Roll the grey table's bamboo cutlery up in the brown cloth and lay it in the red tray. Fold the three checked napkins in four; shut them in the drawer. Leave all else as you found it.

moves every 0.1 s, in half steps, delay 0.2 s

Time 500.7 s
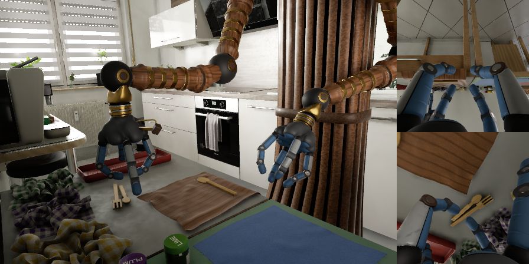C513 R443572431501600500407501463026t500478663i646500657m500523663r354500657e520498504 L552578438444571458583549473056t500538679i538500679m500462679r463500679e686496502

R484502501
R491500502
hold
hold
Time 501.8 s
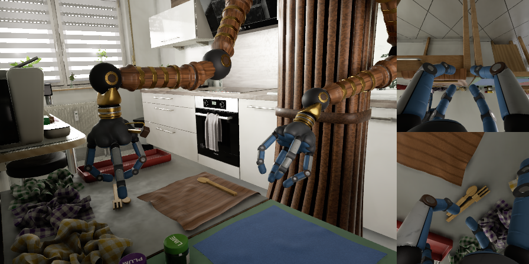C513 R438572430500600500406500465026t500478663i646500657m500523663r354500657e517495502 L552578437444571458583549473056t500538679i538500679m500462679r463500679e686496502

R501504504t500494500m500505500
R501506504t500490500m500509500
R502510502500498500500
R500512502
R500514502498498500500
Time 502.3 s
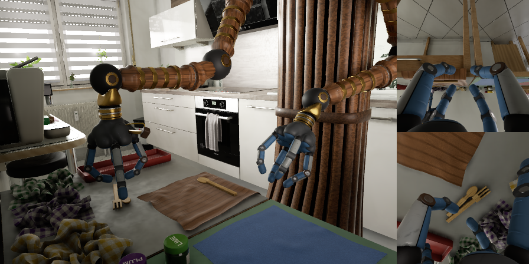C513 R438573430500600500406500465035t500472663i646500657m500527663r354500657e517495502 L552578437444571458583549473056t500538679i538500679m500462679r463500679e686496502

R500516502498498500500m500501500
R502516502500498500500
R502512502
R500508502
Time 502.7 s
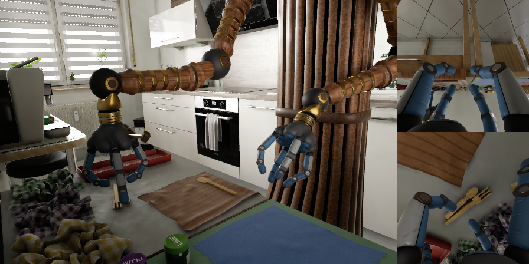C513 R438576430500600500407500463044t500468663i646500657m500532663r354500657e516495502 L552578437444571458583549473056t500538679i538500679m500462679r463500679e686496502

R500506502500498500500
R501504504
hold
hold
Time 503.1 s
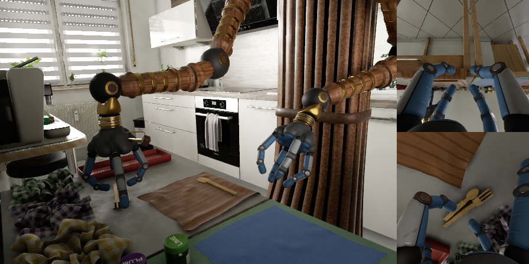C513 R438579429500600500408500462045t500468663i646500657m500532663r354500657e515494502 L552578437444571458583549473056t500538679i538500679m500462679r463500679e686496502

hold
R502502502
R502506502
R502508502
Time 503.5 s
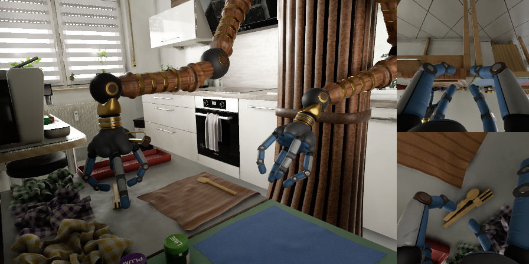C513 R438579429500600500408500462045t500468663i646500657m500532663r354500657e515494502 L552578438444571458583549473056t500538679i538500679m500462679r463500679e686496502

R501512504
R501514504
R502512502
R502510502498500502500
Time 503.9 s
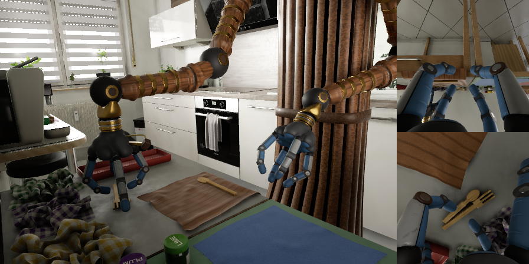C513 R438581429500600500408500462045t500468663i646500657m500532663r354500657e514494502 L552578437444571458583549473056t500538679i538500679m500462679r463500679e686496502

R503508505
R503504505
hold
hold
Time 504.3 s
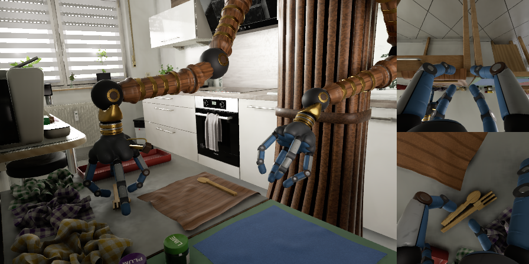C513 R438583429500600499408499462045t500468663i646500657m500532663r354500657e514494502 L552578437444571458583549473056t500538679i538500679m500462679r463500679e686496502

hold
R501502504
hold
R502502502
R502502502
hold
R501502504
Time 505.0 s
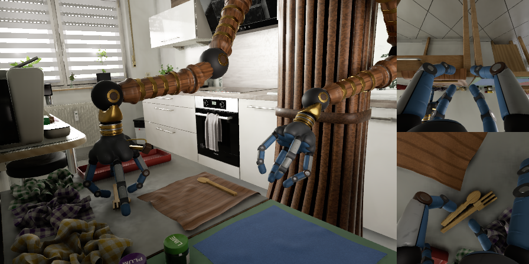C513 R438584429500600499408499462045t500468663i646500657m500532663r354500657e514494502 L552578438444571458583549473056t500538679i538500679m500462679r463500679e686496502

hold
hold
hold
Rt500503500m500495500
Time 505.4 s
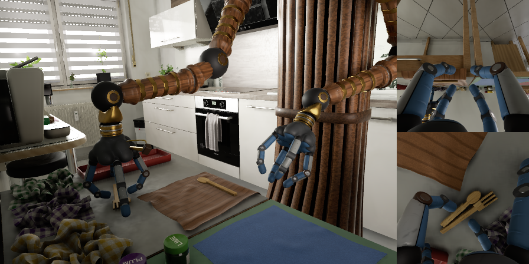C513 R437584429500600499408499462045t500468663i646500657m500532663r354500657e514494502 L552578437444571458583549473056t500538679i538500679m500462679r463500679e686496502

hold
Rt500504500m500495500
Rt500505500m500495500
Rt500505500m500495500
Rt500505500m500495500
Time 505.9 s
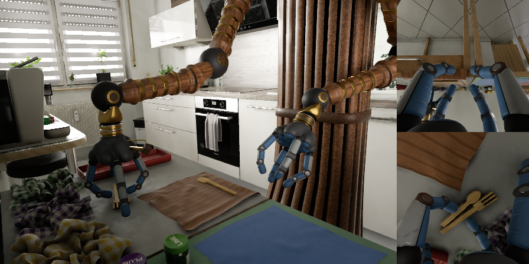C513 R437584429500600499408499462036t500472663i646500657m500527663r354500657e514494502 L552578437444571458583549473056t500538679i538500679m500462679r463500679e686496502

Rt500505500m500494500
Rt500500499m500499500
Rt500502498i499500501m500496497r502500502
Rt500503497i494500505m500494495r506500505
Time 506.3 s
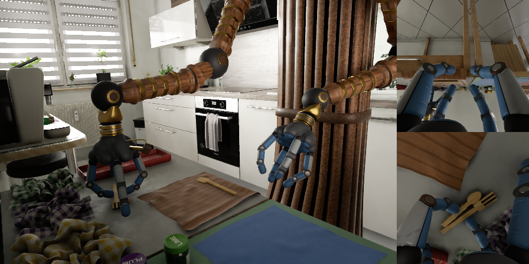C513 R437584429500600499408499462027t500476664i646500657m500523664r354500657e514494502 L552578438444571458583549473056t500538679i538500679m500462679r463500679e686496502

Ri492500507r508500506
Rt500504498i492500506r508500506
Ri492500506r508500506
Ri493500505r508500506
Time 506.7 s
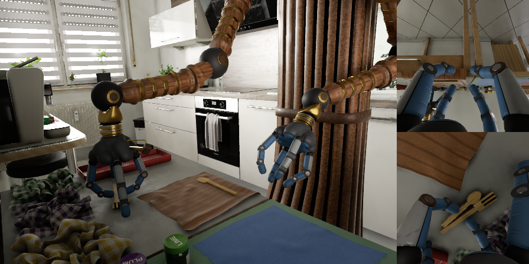C513 R437584429500600499408499462028t500476663i640500663m500523663r361500663e514494502 L552578437444571458583549473056t500538679i538500679m500462679r463500679e686496502

Ri492500505r508500505
Ri492500505r508500505
Ri493500504r508500504
Ri493500504r508500504
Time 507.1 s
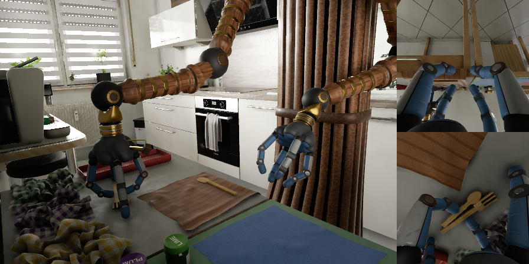C513 R437584429500600499408499462028t500476663i630500669m500523663r370500670e514494502 L552578437444571458583549473056t500538679i538500679m500462679r463500679e686496502

Rr507500504
Ri494500503
hold
hold
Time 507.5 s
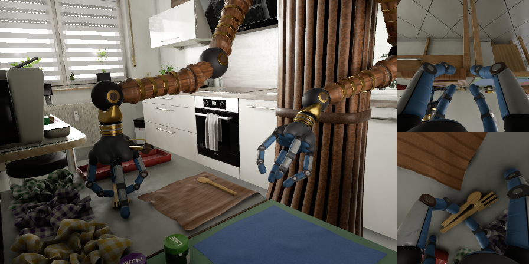C513 R437584429499600500408499462027t500476663i625500672m500523663r375500672e514494502 L552578438444571458583549473056t500538679i538500679m500462679r463500679e686496502

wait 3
R503502505
Rm500494497
hold
hold
Rt500504497
hold
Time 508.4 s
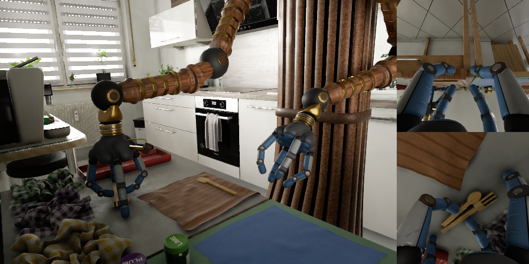C513 R438583429499600500408499462027t500476663i623500673m500523664r376500673e514494502 L552578437444571458583549473056t500538679i538500679m500462679r463500679e686496502

Rm500494496
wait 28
Rt500504498
hold
hold
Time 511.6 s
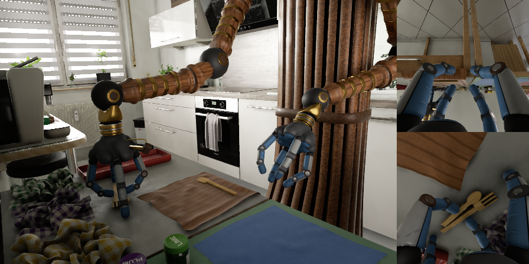C513 R438583429499600500408499462027t500476663i623500673m500523664r376500673e514494502 L552578437444571458583549473056t500538679i538500679m500462679r463500679e686496502

Rt500504497
hold
hold
hold
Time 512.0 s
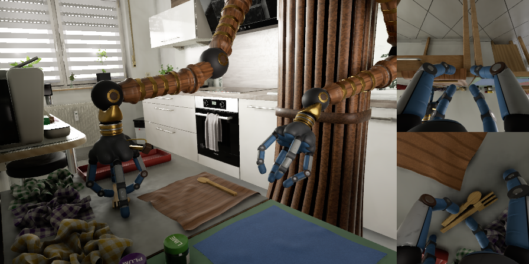C513 R438583429499600500408499462027t500476663i623500673m500523664r376500673e514494502 L552578437444571458583549473056t500538679i538500679m500462679r463500679e686496502

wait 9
R501496504
R501492504
R503490503
R503486503
R501486504
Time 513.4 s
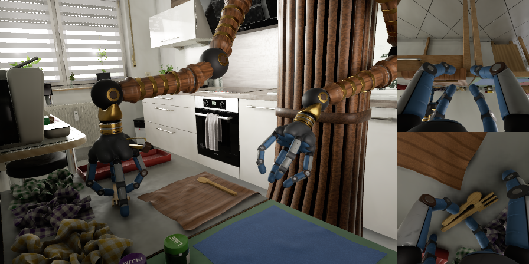C513 R437582429499600499408499462027t500476663i622500674m500523664r378500674e514494502 L552579437444571458583549473056t500538679i538500679m500462679r463500679e686496502

R501486504
R502488502
R502488502
R501492504
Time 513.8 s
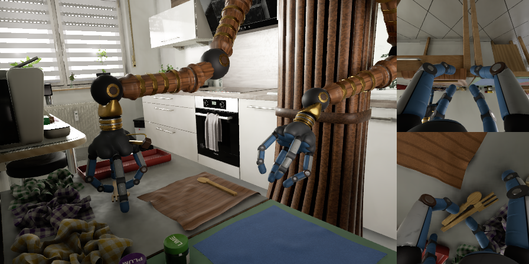C513 R438580429499600499408499462027t500476663i621500674m500523664r379500674e515495502 L552578437444571458583549473056t500538679i538500679m500462679r463500679e686496502

hold
hold
hold
hold
hold
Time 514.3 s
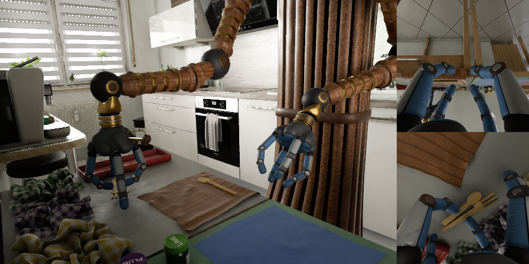C513 R438578429500600499408499462027t500476663i621500674m500523664r379500674e515495502 L552578437444571458583549473056t500538679i538500679m500462679r463500679e686496502

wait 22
R507498504
R514498503
R520496504500498500500
R525494505
R531494507500498498500
R534494505500496498500
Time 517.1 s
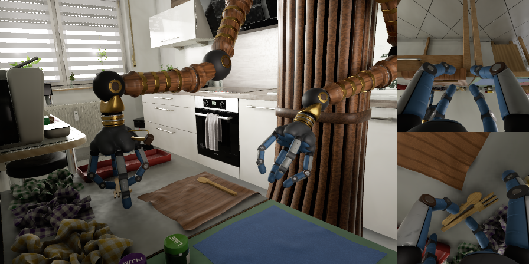C513 R440577429499600499408499461027t500476663i621500674m500523664r379500674e517496503 L552578437444571458583549473056t500538679i538500679m500462679r463500679e686496502

R534494505
R534494505500496500500
R535496507
R536496506500498500500
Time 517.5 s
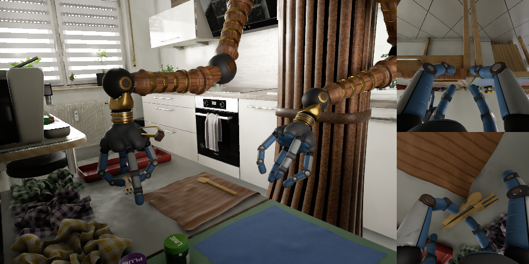C513 R447576430500600500409500459027t500476663i621500674m500523664r379500674e522500506 L552578437444571458583549473056t500538679i538500679m500462679r463500679e686496502

R534498505500496498500
R536498506500496498500
R536500506500496500500
R535502507500496500500
